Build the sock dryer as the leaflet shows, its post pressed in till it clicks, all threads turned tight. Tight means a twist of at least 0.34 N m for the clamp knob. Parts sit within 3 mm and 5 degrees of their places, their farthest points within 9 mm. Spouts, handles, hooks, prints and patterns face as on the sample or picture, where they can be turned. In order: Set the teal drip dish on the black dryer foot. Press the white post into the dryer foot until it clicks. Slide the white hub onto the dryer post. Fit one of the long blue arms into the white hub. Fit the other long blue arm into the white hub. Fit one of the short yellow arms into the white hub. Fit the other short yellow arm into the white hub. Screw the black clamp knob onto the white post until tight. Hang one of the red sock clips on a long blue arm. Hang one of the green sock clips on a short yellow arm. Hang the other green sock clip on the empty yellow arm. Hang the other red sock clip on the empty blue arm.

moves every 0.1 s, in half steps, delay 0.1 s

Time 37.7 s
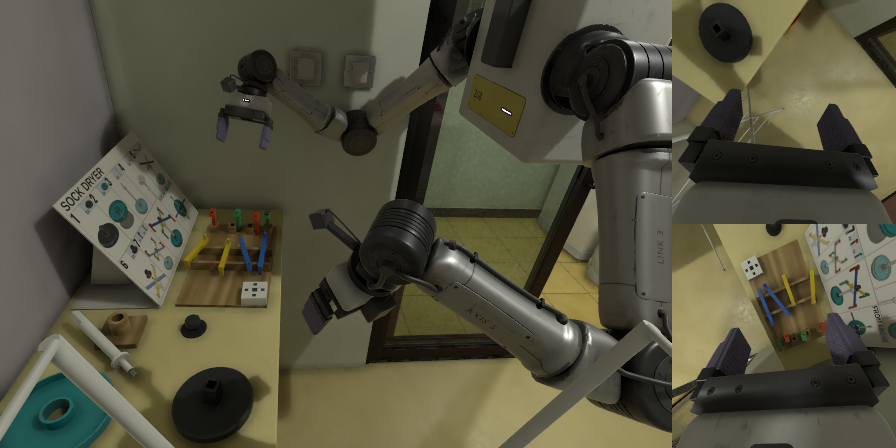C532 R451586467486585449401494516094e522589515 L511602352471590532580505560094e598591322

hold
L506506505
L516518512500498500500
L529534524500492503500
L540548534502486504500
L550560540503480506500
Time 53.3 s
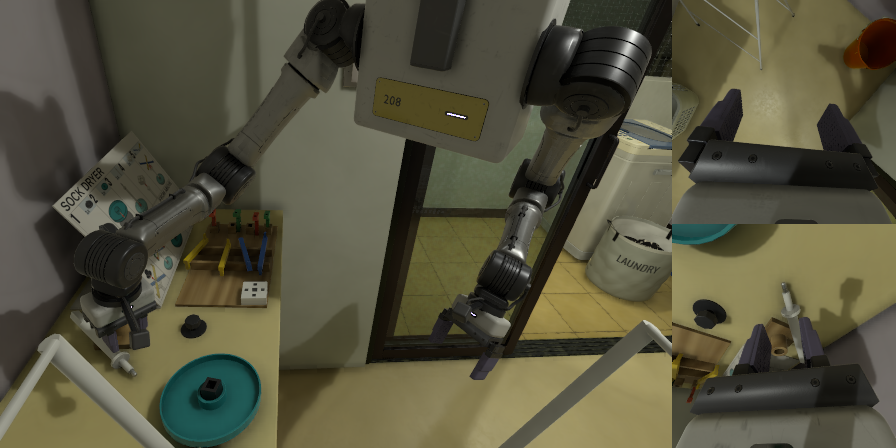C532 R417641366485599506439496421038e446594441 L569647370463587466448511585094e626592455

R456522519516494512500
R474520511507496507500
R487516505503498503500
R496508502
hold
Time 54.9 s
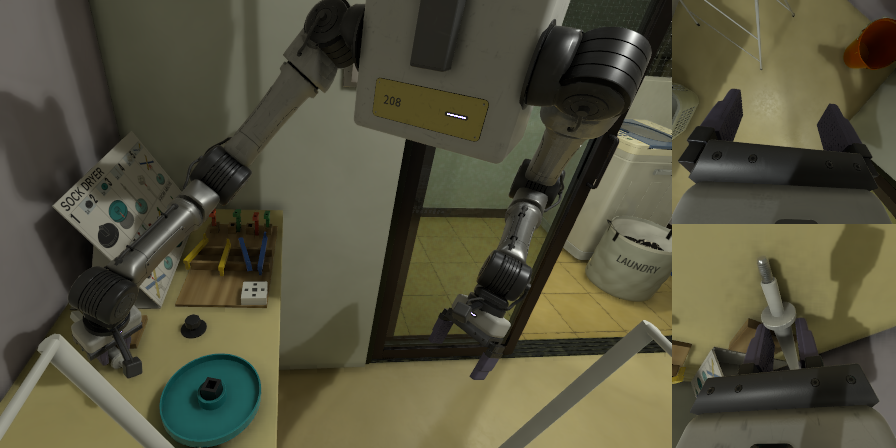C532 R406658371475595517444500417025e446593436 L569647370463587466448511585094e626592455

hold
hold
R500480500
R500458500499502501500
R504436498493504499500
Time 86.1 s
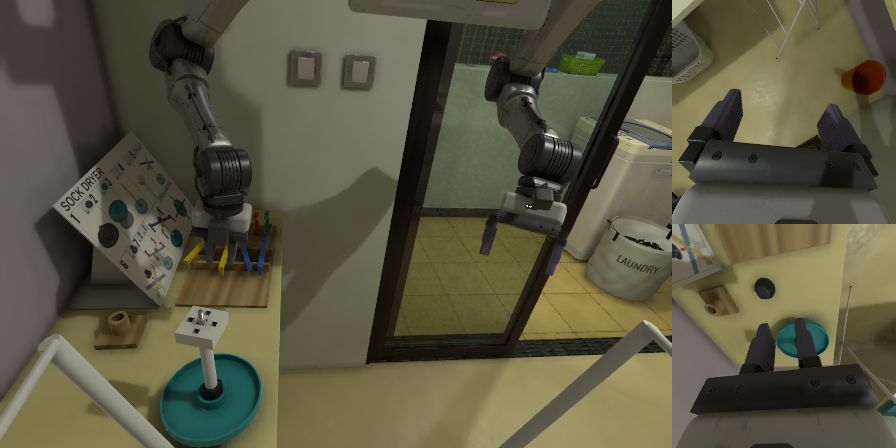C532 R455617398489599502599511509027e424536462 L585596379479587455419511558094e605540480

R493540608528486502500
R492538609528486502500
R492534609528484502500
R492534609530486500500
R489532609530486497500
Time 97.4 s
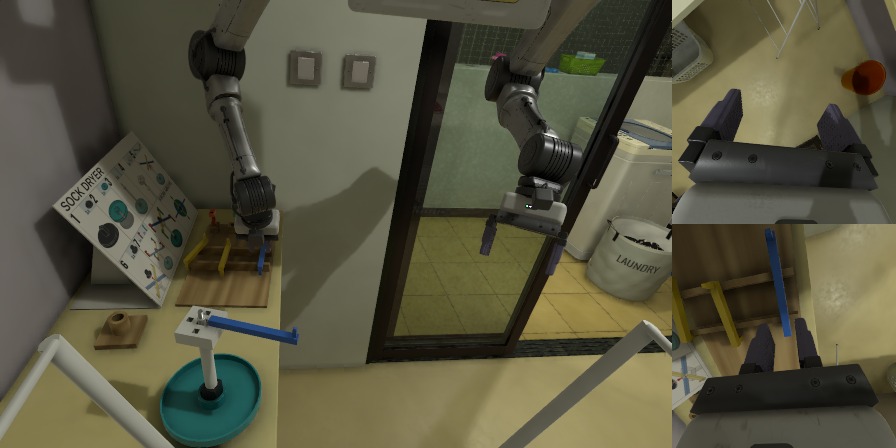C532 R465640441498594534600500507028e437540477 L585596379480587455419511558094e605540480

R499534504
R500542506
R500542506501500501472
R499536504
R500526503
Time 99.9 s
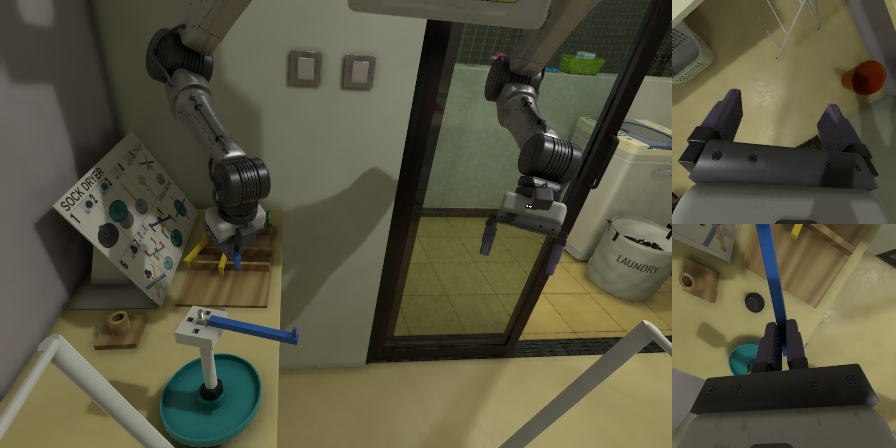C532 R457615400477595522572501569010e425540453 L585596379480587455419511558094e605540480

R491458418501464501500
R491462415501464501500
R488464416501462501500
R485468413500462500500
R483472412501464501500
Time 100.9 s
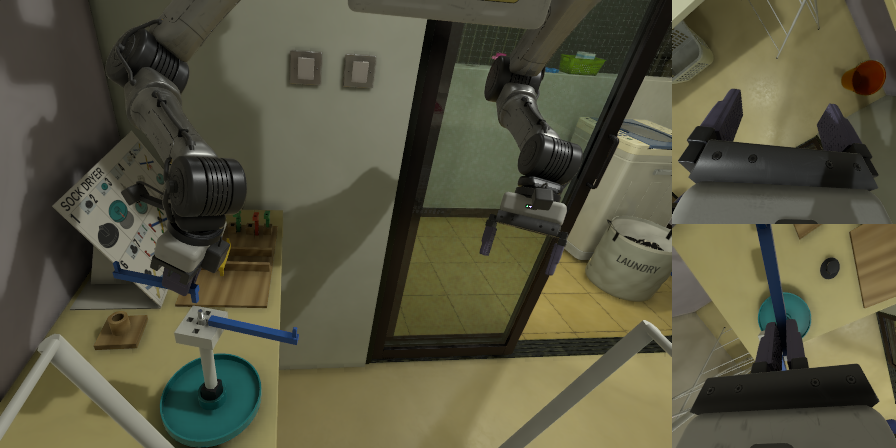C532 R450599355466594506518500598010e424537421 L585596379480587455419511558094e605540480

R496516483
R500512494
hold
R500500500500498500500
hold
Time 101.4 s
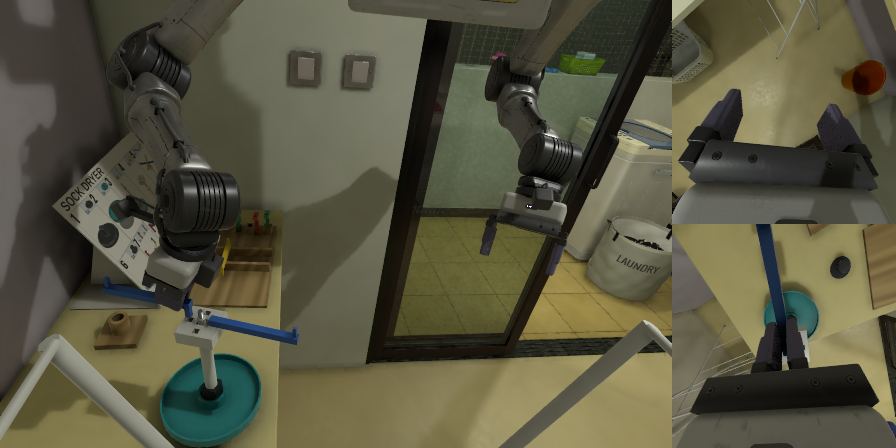C532 R450602351465594505516500599010e426538417 L585596379480587455419511558094e605540480

R499500501500500500500
R500500500
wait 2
R500502500
R500506500500502500500
R501508501
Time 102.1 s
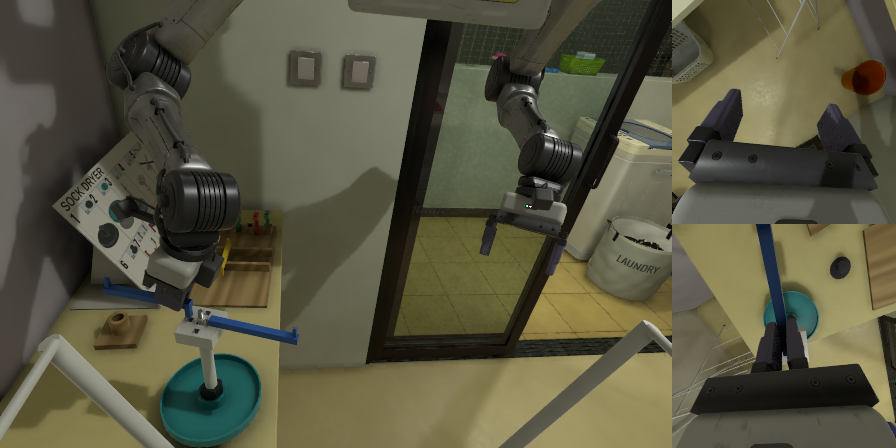C532 R450602351465594505516500599010e426538417 L585596379480587455419511558094e605540480

R500508500
R500508500
R500508500
R500510500
R500510500
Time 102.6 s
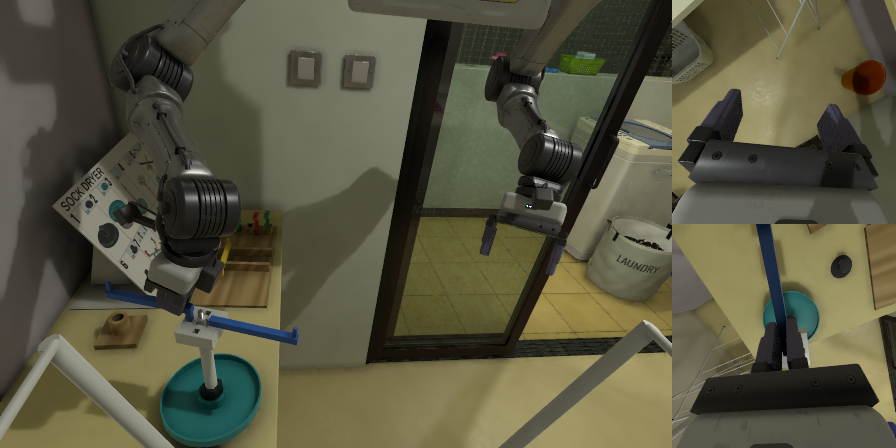C532 R450604351466594506517500599010e427539417 L585596379480587455419511558094e605540480

R501512501
R501516501
R500500500
hold
hold
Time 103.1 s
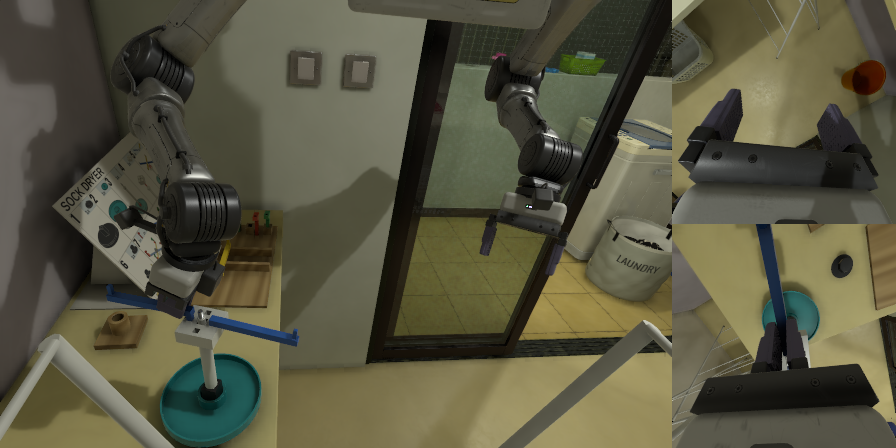C532 R450605351465594506516500599010e427539417 L585596379480587455419511558094e605540480

hold
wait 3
R500502500500500497500
R501508501
R501512501
R501512501
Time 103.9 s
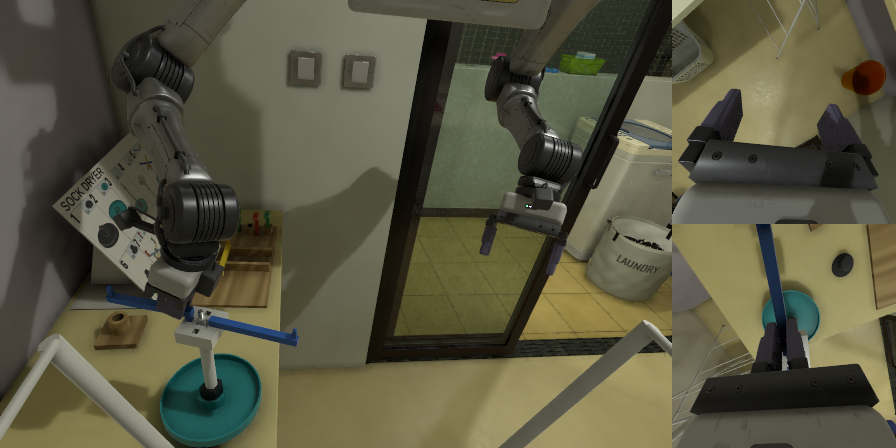C532 R450606351467594506517500599010e427539417 L585596379480587455419511558094e605540480

R501516501
R501518501
R501518501
R501518501
R501516501
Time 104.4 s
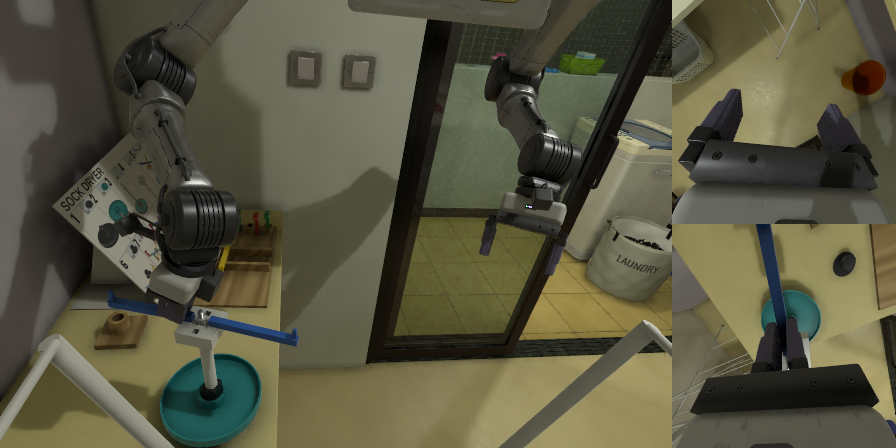C532 R450609351467594506517500599010e428540417 L585596379480587455419511558094e605540480

hold
hold
R501508501
R503502503500500503513
R501500501
R501500501500500500500
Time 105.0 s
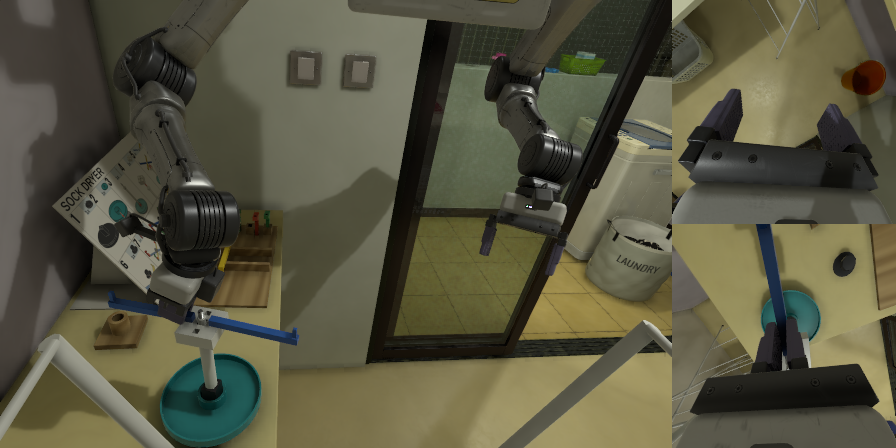C532 R450608351466594506516500599010e428540417 L585596379480587455419511558094e605540480

hold
hold
hold
R499496499
R499482499
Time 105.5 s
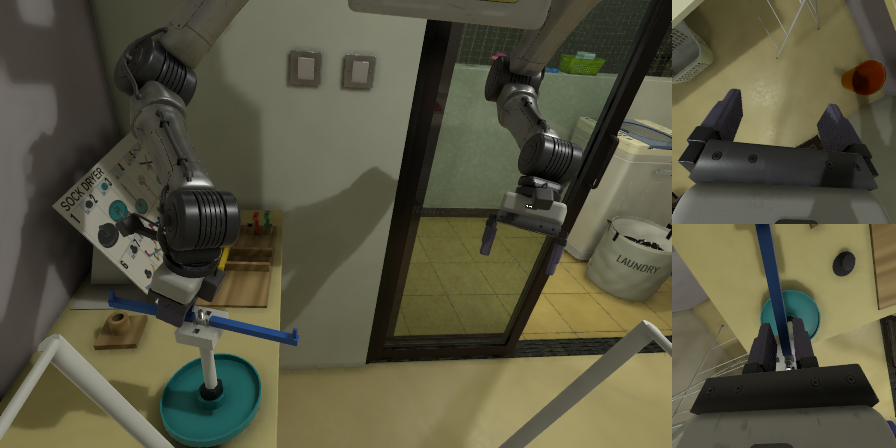C532 R450608352467594506516500599023e428540417 L585596379480587455419511558094e605540480

R499466501500500500505
R498458514500504500500
R494458533500510500500
R490474558501520501500
R486490577503530500500
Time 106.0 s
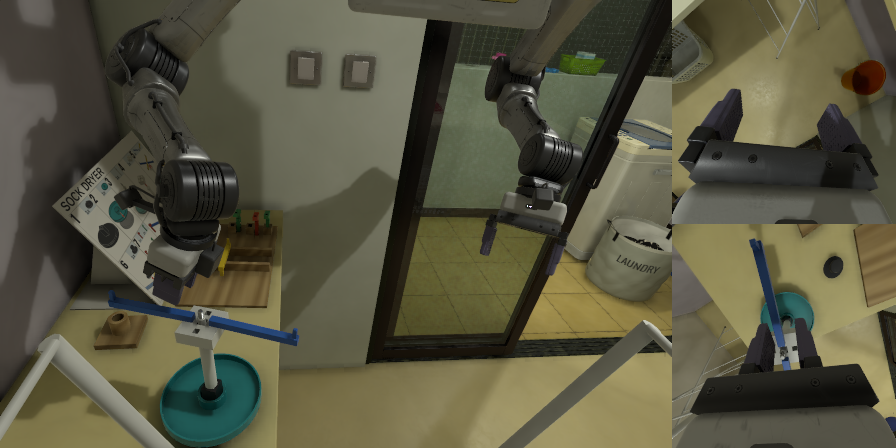C532 R449599356467594507521500598028e424537420 L585596379480587455419511558094e605540480

R488506587503534500500
R487514586503536503500
R491522584504538501500
R492526582503538500500
R492528582501536501500
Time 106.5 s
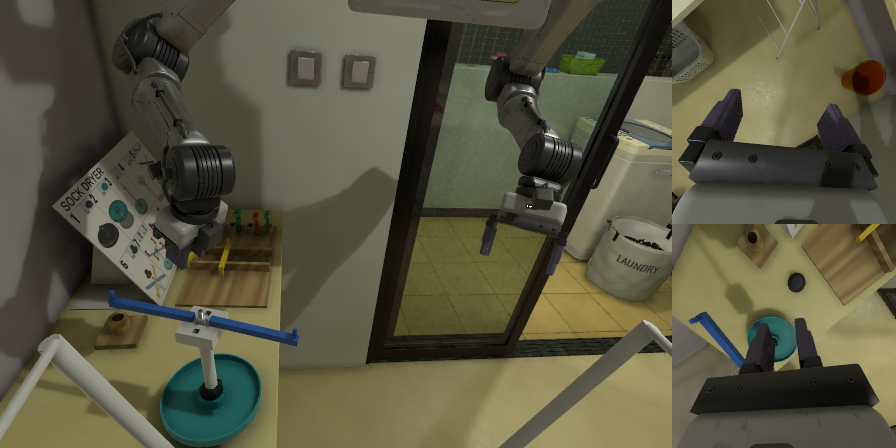C532 R446602379471594520552498585028e419535435 L585596379480587455419511558094e605540480

R494532581503536503500
R495538579503538503500
R496540578506538503500
R498542577506536503500
R498544574503536503500
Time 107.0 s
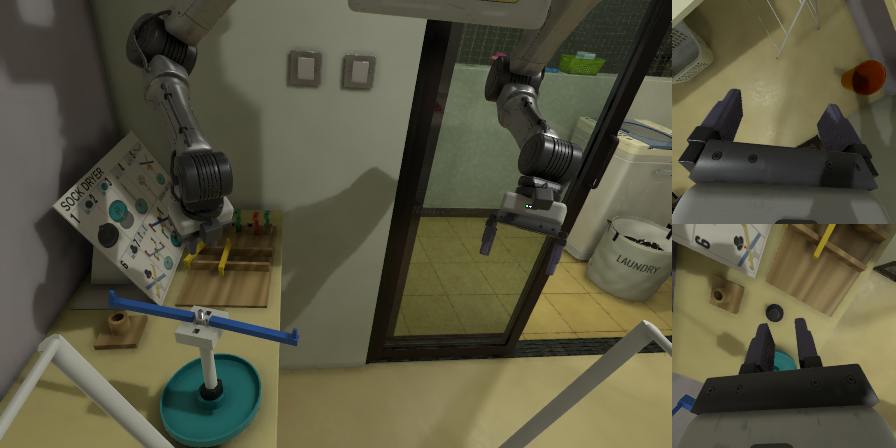C532 R444612400478592532578497562028e419534449 L585596379480587455419511558094e605540480

R498546574504536504500
R498546574506536503500
R497548571506536503500
R496548572507536504500
R496550570507536504500
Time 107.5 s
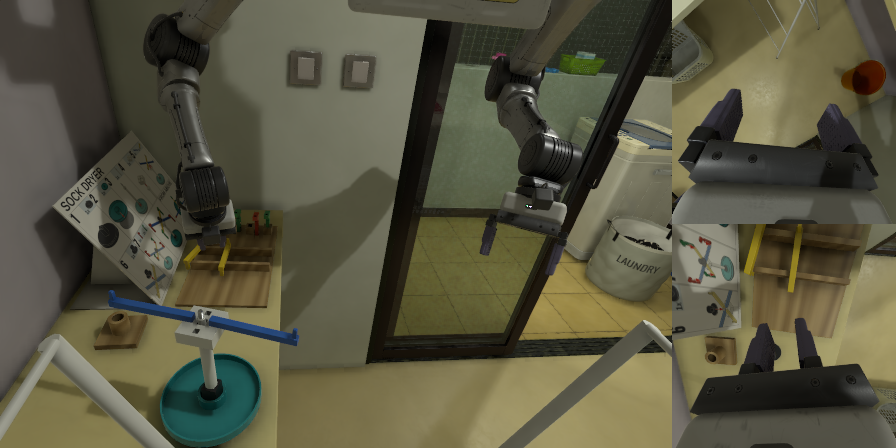C532 R443624420488590542595498532028e422535460 L585596379480587455419511558094e605540480

R496550567507536504500
R497550560506528503500
R496546548504520501500
R499536531501512501500
R499524518
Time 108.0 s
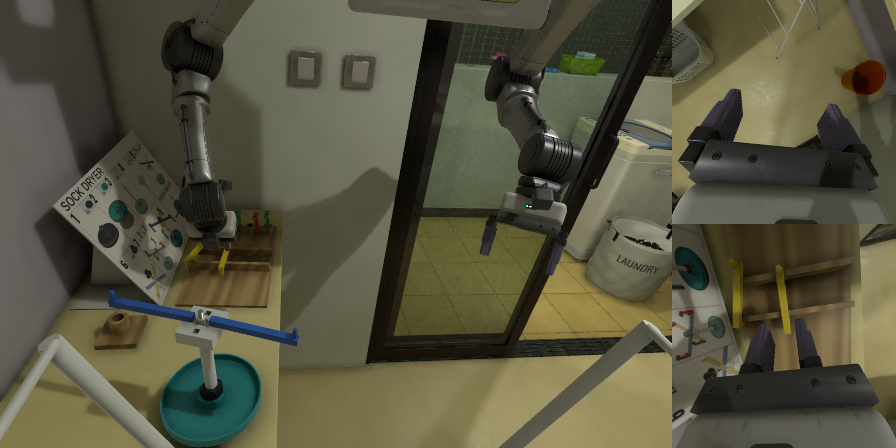C532 R442637436498587549600499507028e427537467 L585596379480587455419511558094e605540480

R500514508
hold
hold
R499498499
hold
hold
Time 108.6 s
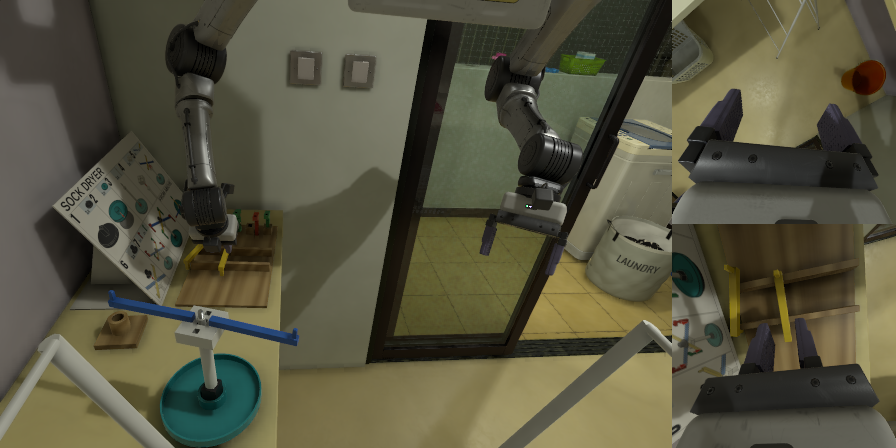C532 R442640438497587549600500506028e429538467 L585596379480587455419511558094e605540480

hold
R500516503503500500500
R500534506
R502542507
R499542507500500500472
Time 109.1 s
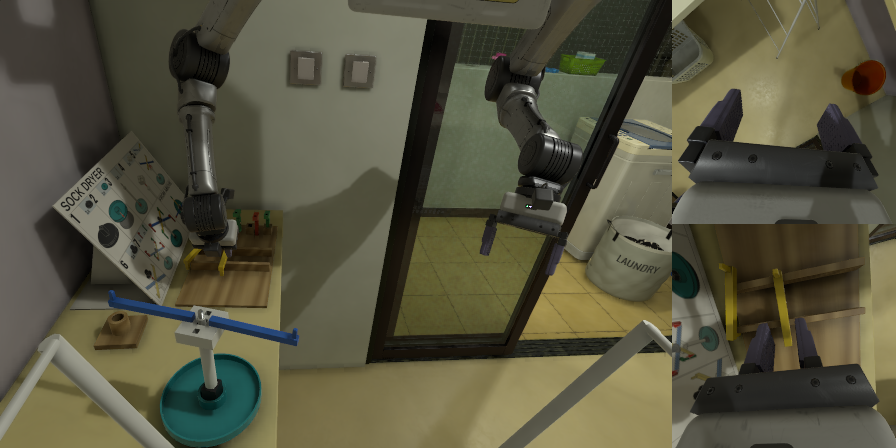C532 R442644438498586550600499506028e431541466 L585596379480587455419511558094e605540480

R496536507
R499526504
R500512503
hold
hold
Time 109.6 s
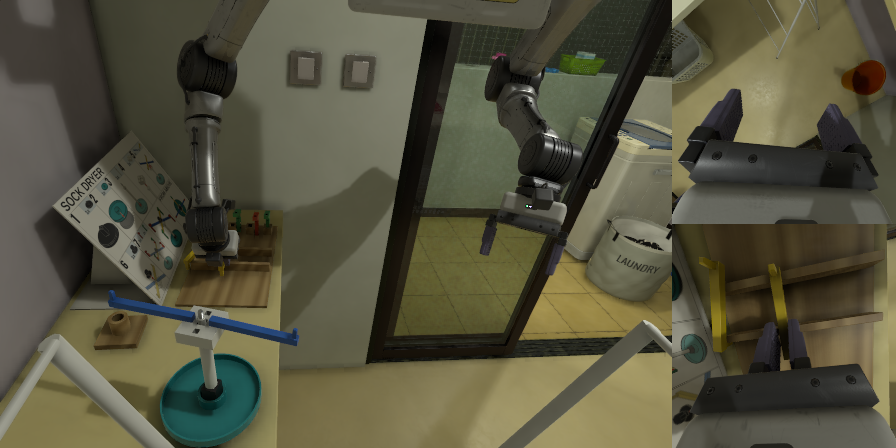C532 R442651440497586550600499506011e435545463 L585596379480587455419511558094e605540480

hold
hold
R500482500
R501462496500498500500
R504448484496490496500
R511442470493480493500
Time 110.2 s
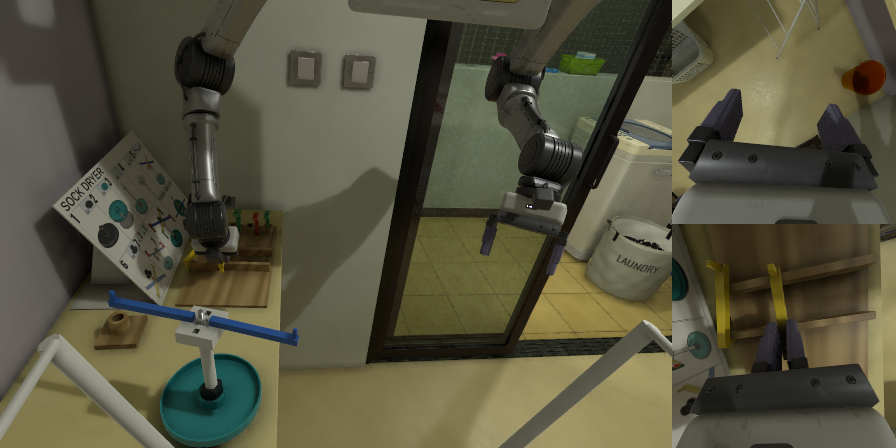C532 R442647439497587550600500507010e433543465 L585596379480587455419511558094e605540480

R513448465490472491500
R513458465488468489500
R511466464488466489500
R510470463490466491500
R510470463490464491500
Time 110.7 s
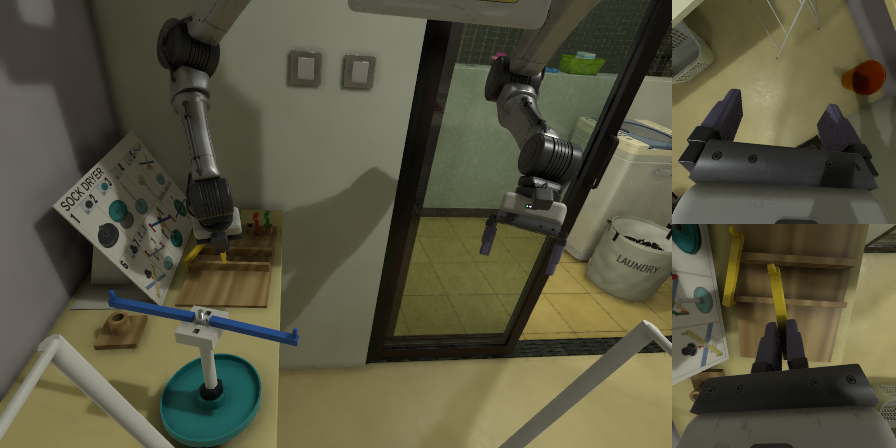C532 R445635431493591540595493532010e425536466 L585596379480587455419511558094e605540480

R511470464490464491500
R513470463490466491500
R512472460490466493500
R510472460490464493500
R510472463491464495500
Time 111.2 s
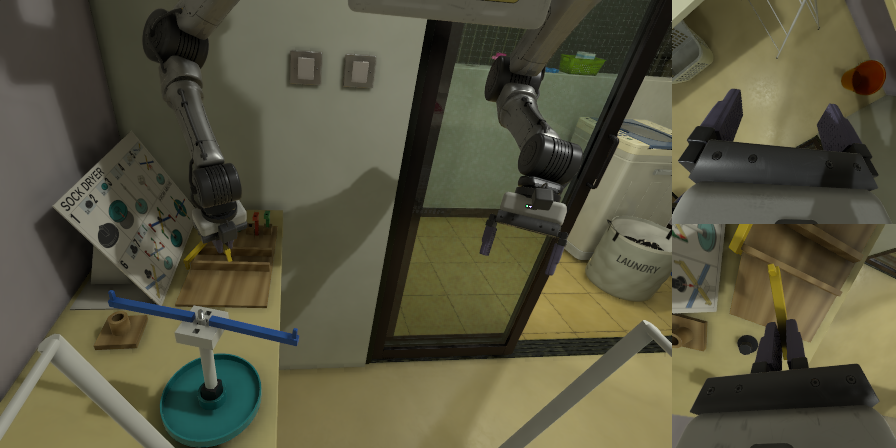C532 R448627420489595528578491561010e420532463 L585596379480587455419511558094e605540480

R510472460491464495500
R511474461491464495500
R510472460490464496500
R510472460491464498500
R508472459491464498500
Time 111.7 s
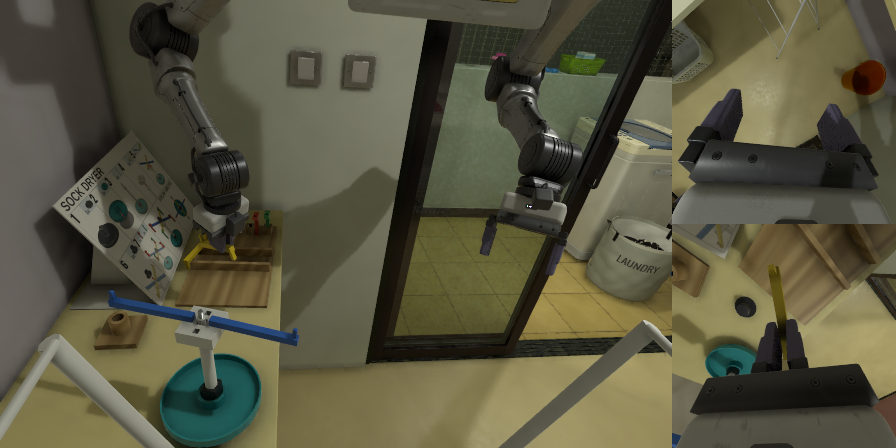C532 R451619410486598516553494585010e417530458 L585596379480587455419511558094e605540480

R508474459493464499500
R507472460493464499500
R508472459493464499500
R505474459493464499500
R505474459492464500500
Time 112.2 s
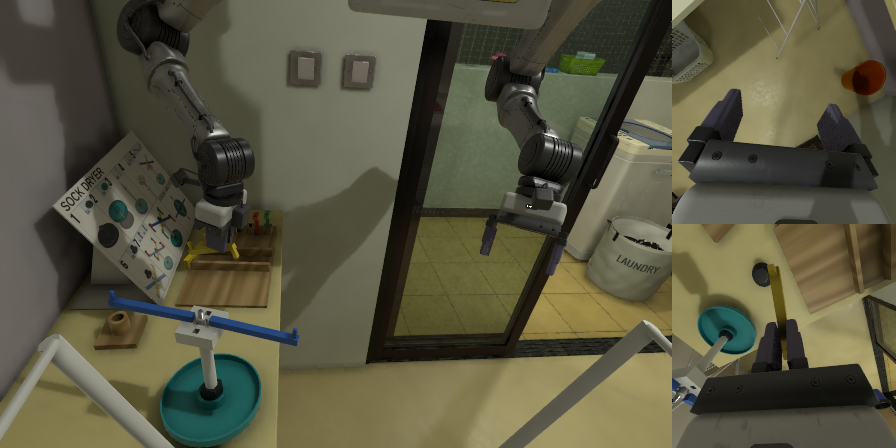C532 R453611399484599504521500598010e414528453 L585596379480587455419511558094e605540480

R505474459493464502500
R504474457493464502500
R505474456492464503500
R505474456493464505500
R505476456493464505500
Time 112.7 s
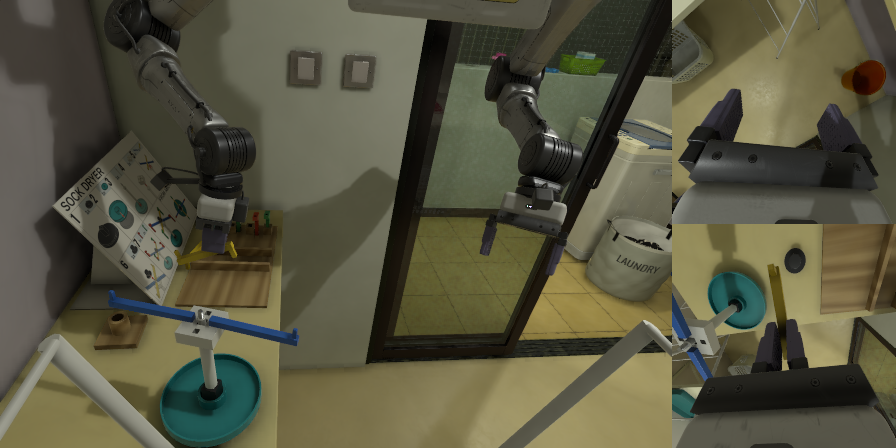C532 R454604387484598491487507599010e412526447 L585596379480587455419511558094e605540480

R505476456493464505500
R502476456493464505500
R504478455493464505500
R502478453493464507500
R502478453493464507500
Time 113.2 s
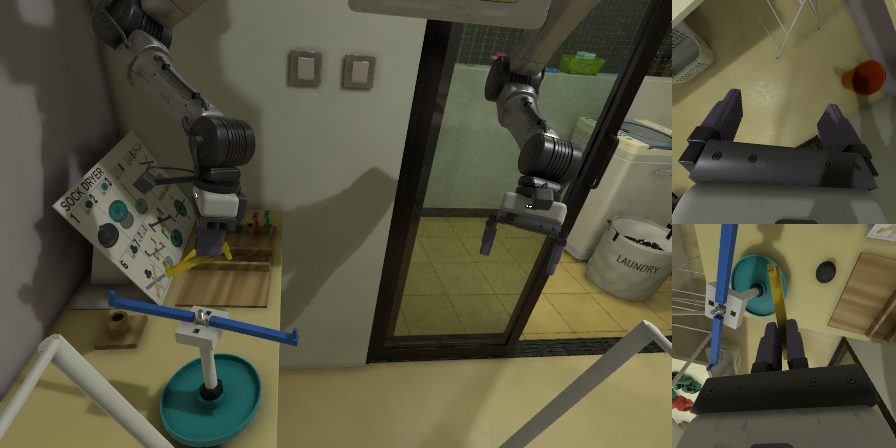C532 R456598375484597479454511588010e410525441 L585596379480587455419511558094e605540480

R502480453493464507500
R502484453492464509500
R504484452492464509500
R504486452493464510500
R502488450493466510500
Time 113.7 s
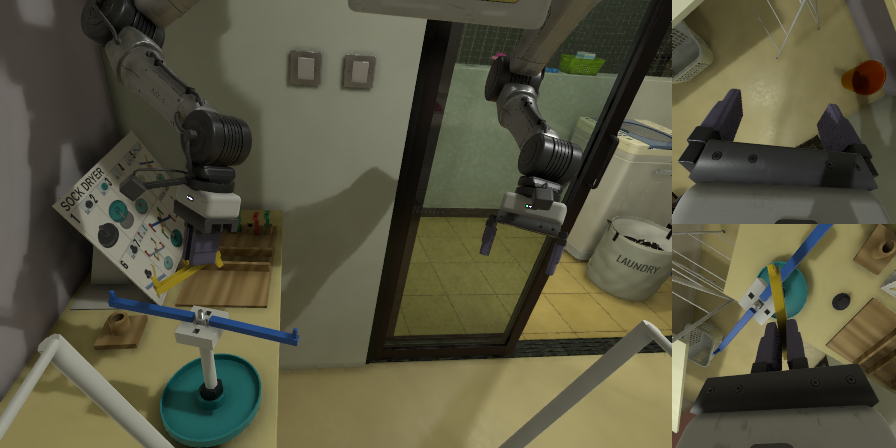C532 R456593363486594468427512567010e410524434 L585596379480587455419511558094e605540480

R502490450492466512500
R503494449492466512500
R503498449492466512500
R503506449492466512500
R502514450492466512500
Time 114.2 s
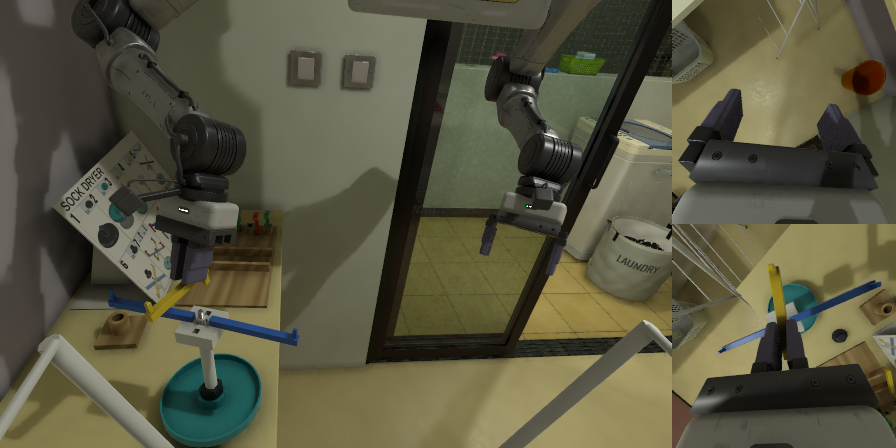C532 R457591349488590457408507539010e411524426 L585596379480587455419511558094e605540480

R502530456493472510500
R504544466495478509500
R502542480497488506500
R501530493499496501500
R500516500
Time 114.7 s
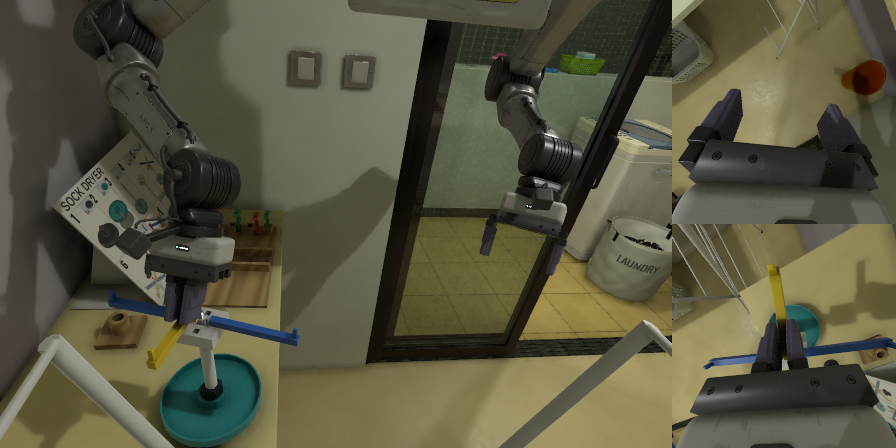C532 R458599339491586450401500517010e415527420 L585596379480587455419511558094e605540480

hold
hold
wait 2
R500502500
R500504500499498501500
R500506500
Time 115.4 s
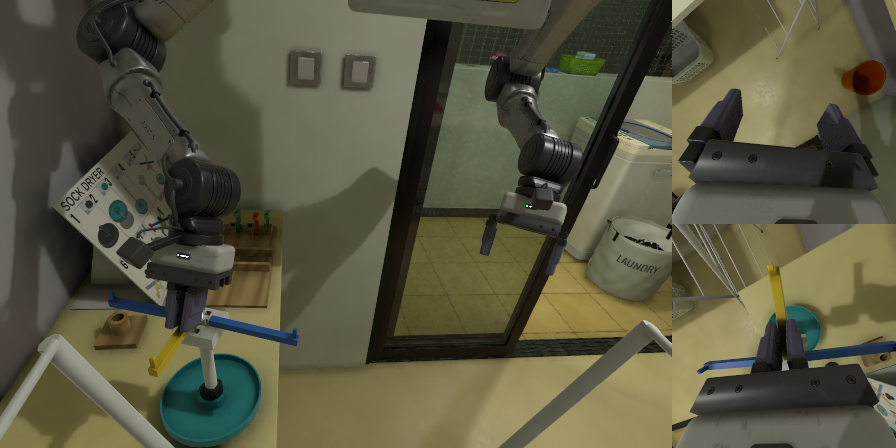C532 R458601339491586450401500517010e416528420 L585596379480587455419511558094e605540480

R500508500
R499508499
R500508500
R500508500
R500512500
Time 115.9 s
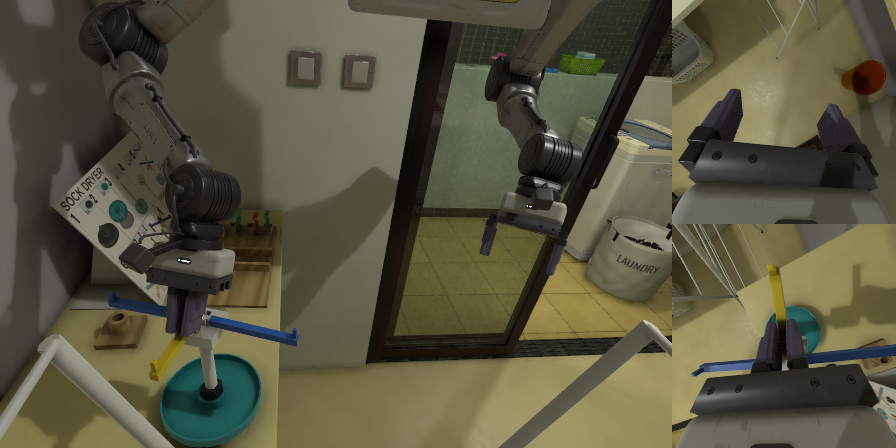C532 R458603338491586449401499516010e416529420 L585596379480587455419511558094e605540480

R500514500
R500516503
R500518503
R501500501
hold
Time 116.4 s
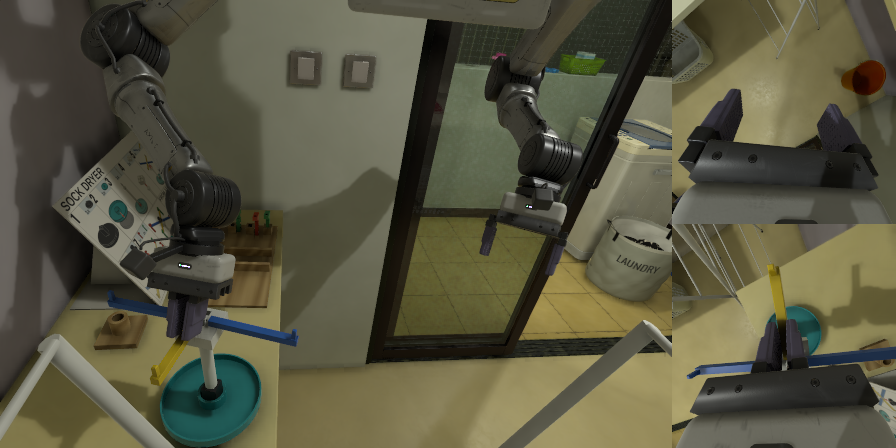C532 R458605338491586450401500516010e417530420 L585596379480587455419511558094e605540480

hold
hold
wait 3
R499502499
R499508499503502500500
R500510500
